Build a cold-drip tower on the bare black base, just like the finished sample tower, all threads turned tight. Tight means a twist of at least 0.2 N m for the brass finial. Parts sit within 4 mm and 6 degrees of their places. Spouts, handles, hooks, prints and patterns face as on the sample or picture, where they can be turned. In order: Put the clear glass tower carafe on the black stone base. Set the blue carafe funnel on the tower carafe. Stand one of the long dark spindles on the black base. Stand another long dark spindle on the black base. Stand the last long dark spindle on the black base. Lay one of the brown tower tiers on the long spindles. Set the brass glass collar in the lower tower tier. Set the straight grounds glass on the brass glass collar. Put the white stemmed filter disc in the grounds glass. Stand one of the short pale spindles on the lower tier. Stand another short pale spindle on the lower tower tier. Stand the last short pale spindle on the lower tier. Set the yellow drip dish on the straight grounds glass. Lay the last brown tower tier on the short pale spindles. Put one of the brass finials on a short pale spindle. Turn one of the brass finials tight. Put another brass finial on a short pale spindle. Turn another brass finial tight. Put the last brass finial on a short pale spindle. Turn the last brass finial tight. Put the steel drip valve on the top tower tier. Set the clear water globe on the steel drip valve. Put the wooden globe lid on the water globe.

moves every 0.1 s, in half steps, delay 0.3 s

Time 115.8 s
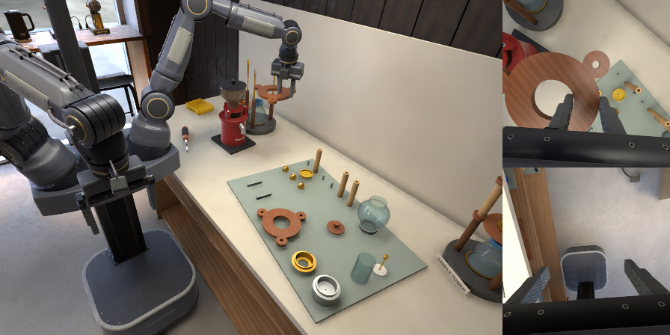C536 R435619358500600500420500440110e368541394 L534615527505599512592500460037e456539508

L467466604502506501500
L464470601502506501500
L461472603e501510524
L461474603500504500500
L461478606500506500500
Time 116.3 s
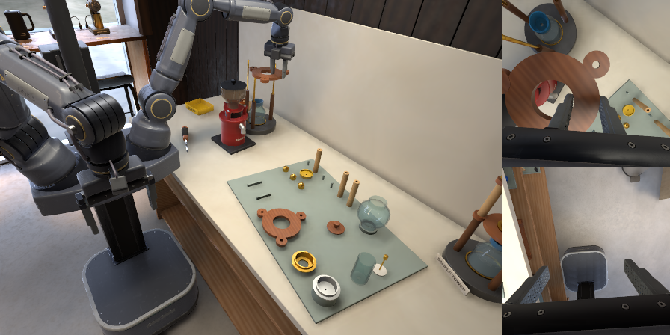C536 R435619358500600500420500440110e368541394 L527607555506599513589500455037e455540511

L464484605500506500500
L469490608500504500500
L478508605500504500500
L485534597503506499500
L491538570
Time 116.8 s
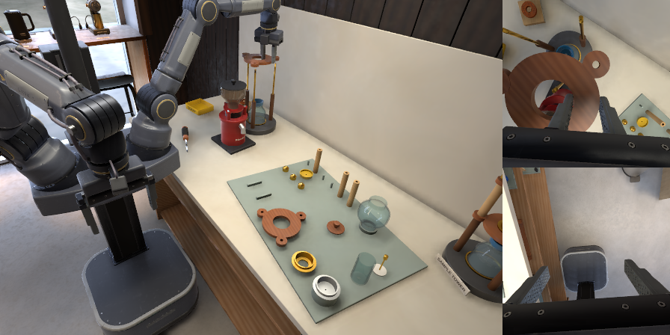C536 R435619358500600500420500440110e368541394 L519602583507599512587500451037e459546521

L495520535
L496500507500500500500
hold
hold
hold
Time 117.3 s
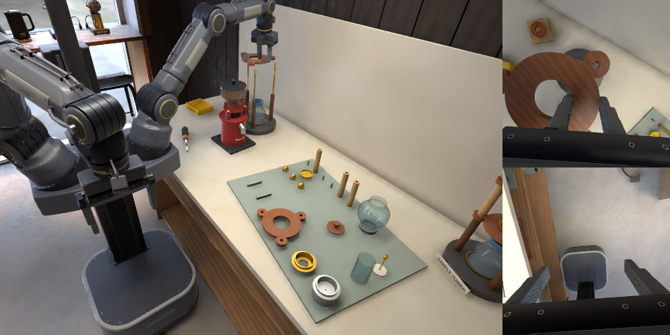C536 R435619358500600500420500440110e368541394 L517608598507599512586500449037e462554531

hold
L498498499
hold
L497498498
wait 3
L508504498
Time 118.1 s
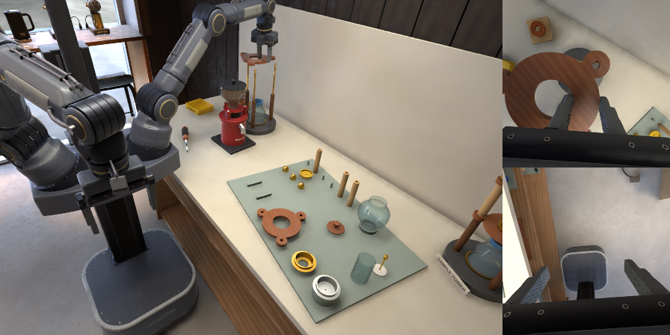C536 R435619358500600500420500440110e368541394 L517608597507599512586500449037e462554531

L518510497500502500500
L522516495
L519516496
L511518498
L503520499
L496512500
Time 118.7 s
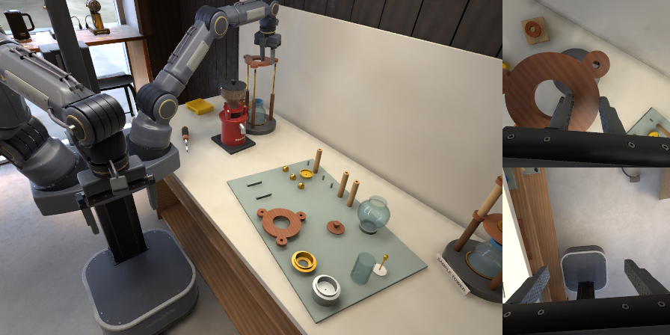C536 R435619358500600500420500440110e368541394 L521611597507599512586500448037e465557532

hold
hold
hold
L497512501
L497524501
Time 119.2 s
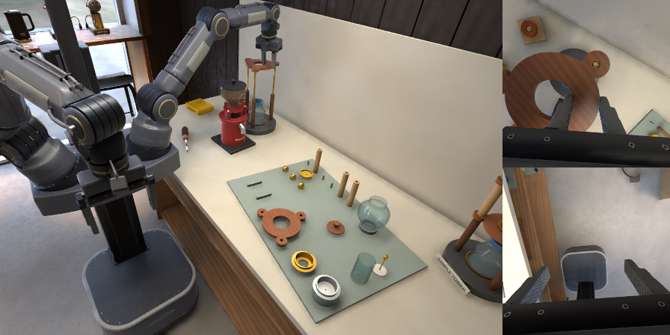C536 R435619358500600500420500440110e368541394 L522614596507599512586500448037e465557532

L497520501
hold
hold
hold
hold
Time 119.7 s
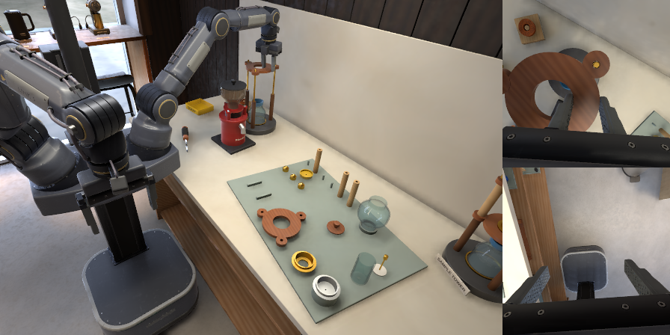C536 R435619358500600500420500440110e368541394 L522618596507599512586500448037e465557532

L497526501
L497554501
L497570501
L496566500
L496568500
L497566501
L497566501e505520515
